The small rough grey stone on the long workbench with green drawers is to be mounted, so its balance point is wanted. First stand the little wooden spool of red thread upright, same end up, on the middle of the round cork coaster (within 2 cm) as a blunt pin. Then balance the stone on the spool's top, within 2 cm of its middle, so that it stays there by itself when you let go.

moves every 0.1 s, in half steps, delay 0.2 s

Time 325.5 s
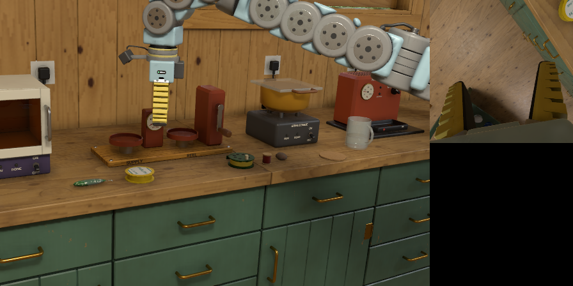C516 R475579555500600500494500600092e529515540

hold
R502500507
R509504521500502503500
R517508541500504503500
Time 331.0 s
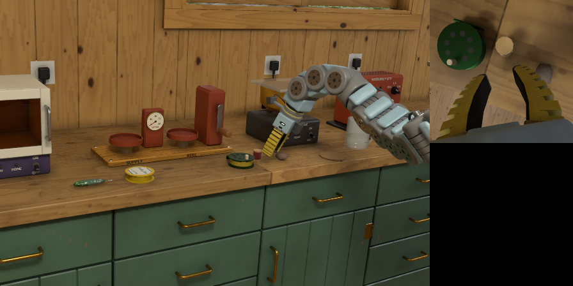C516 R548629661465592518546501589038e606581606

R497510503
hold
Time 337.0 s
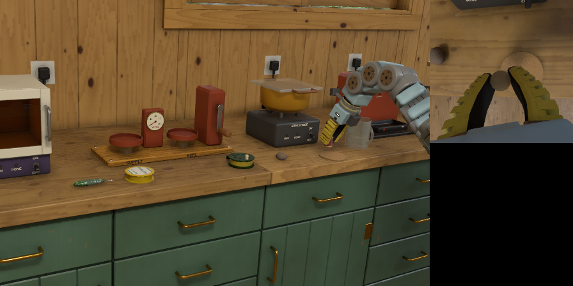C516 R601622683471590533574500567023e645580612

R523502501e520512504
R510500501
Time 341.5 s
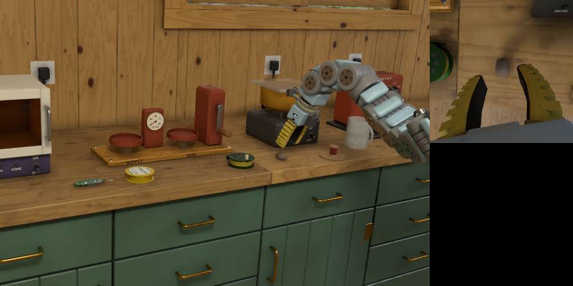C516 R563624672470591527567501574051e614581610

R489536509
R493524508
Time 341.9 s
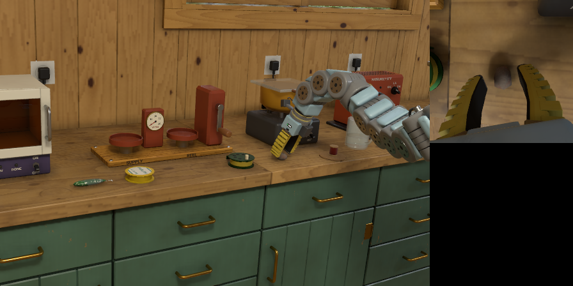C516 R560633675470592527567500574051e609583610

R500504500
R500502500501500498482
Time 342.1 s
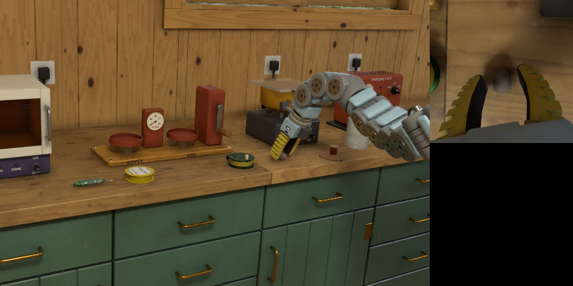C516 R559634675469591527567501574038e609583610

hold
hold
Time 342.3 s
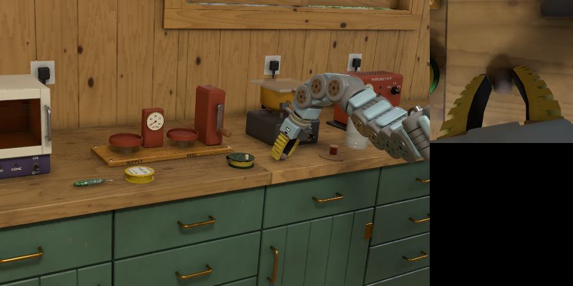C516 R559634675470591527567500574033e609584609

hold
hold
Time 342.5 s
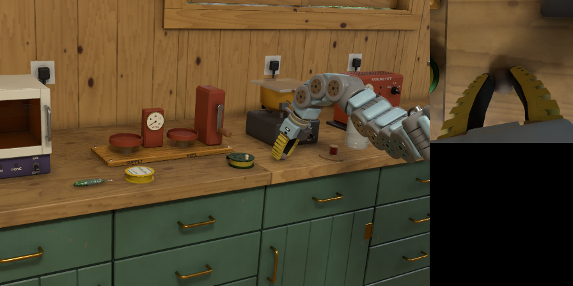C516 R559634675470591528567500574025e609584609

R500502500499500502493
hold
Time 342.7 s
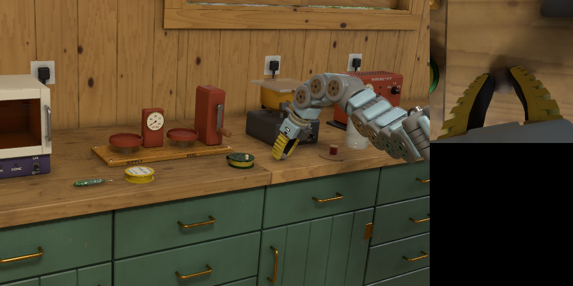C516 R559634675470591528567500574025e609584609

hold
R500488500
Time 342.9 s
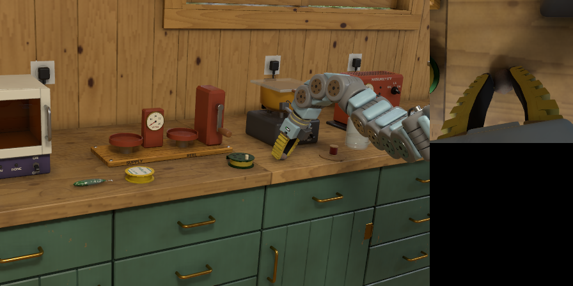C516 R559634675469591527567500574024e609584609

R502470501
R503444503
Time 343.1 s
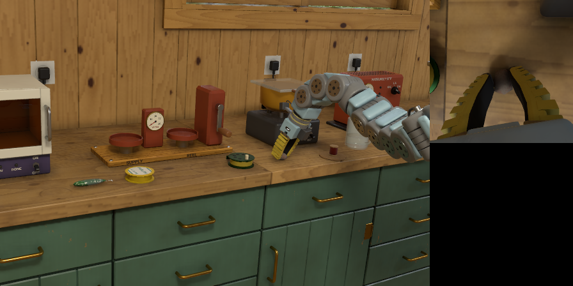C516 R559633675469591527567500574024e609583610

R510428504500502500500e502450504
R537426509500504500500e522450508
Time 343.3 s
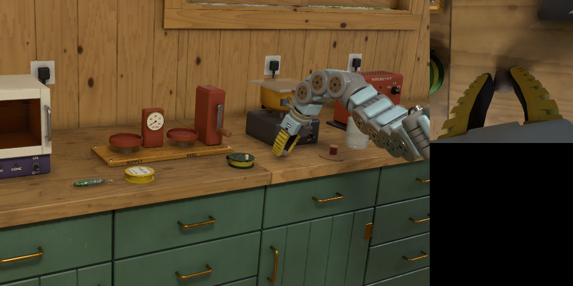C516 R560627675469591527567500574024e610580610

R566436512498506499500
R592464519498506499500
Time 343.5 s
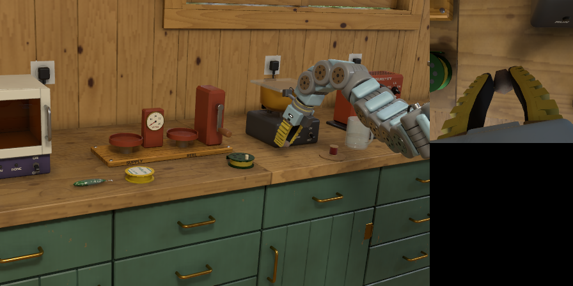C516 R563619676470591528569500573024e612575611

R598486522500506500500
R605500520500506500500
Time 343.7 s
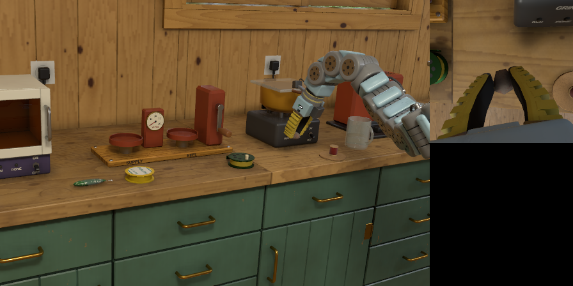C516 R573615678471591529570500571024e619572612

R603502518500506500500
R591504518500506500500e574512509
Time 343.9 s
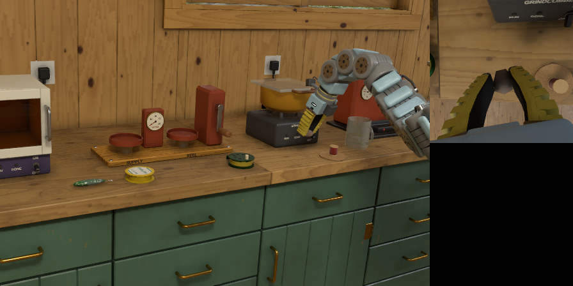C516 R584615680472591530572500569024e628572613

R578504515e563516515
R563504513499502502500e549510511
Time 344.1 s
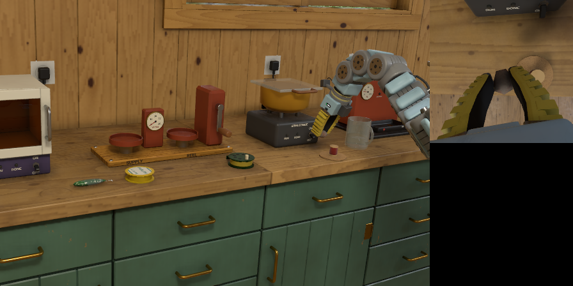C516 R595615682473591530574500568024e637574614

R550506509
R536504507
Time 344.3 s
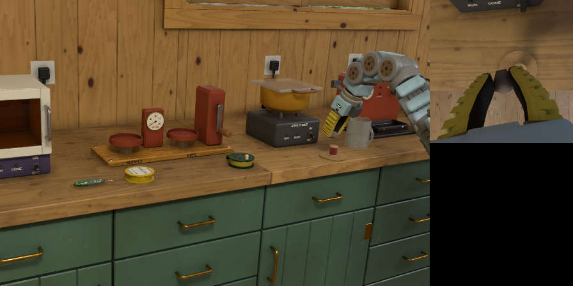C516 R602616683472591530574500567024e642575615

R523502504
R510500504
